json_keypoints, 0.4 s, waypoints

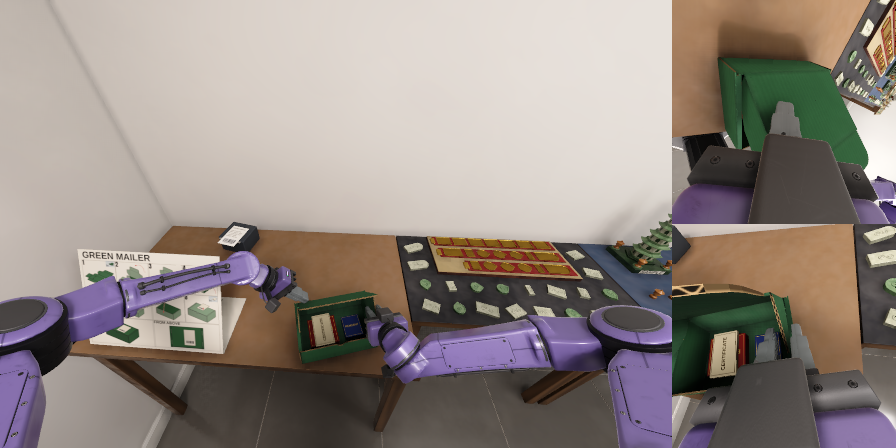R 513 -131 131, 82 13 -56, 15 -99 -1, 20. L 562 70 147, 11 -63 -77, 12 -76 64, 0. Base. Camera 135 -4 765, 78 -4 -63, -5 -100 0
{"right": {"points": [414.8, -146.6, 198.0, 510.1, -111.1, 131.2, 516.1, -151.1, 130.9]}, "left": {"points": [549.0, 145.5, 238.9, 563.3, 62.2, 153.1, 560.9, 77.4, 140.3]}, "base": [0.0, 0.0, 0.000]}

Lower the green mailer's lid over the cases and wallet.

{"right": {"points": [391.2, -150.3, 211.7, 486.5, -114.8, 144.8, 492.5, -154.8, 144.4]}, "left": {"points": [549.0, 145.5, 238.0, 563.1, 62.1, 152.2, 560.6, 77.6, 139.2]}, "base": [-0.1, 0.0, 0.000]}
